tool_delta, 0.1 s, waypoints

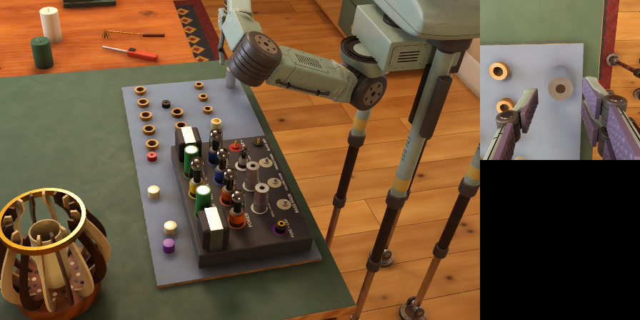R 29 843 1449, 0 100 0, 97 0 23, 46. Base. Camera 952, 4 65 76, 100 -6 0

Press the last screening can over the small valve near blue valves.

R500500520500500500500 B500500500
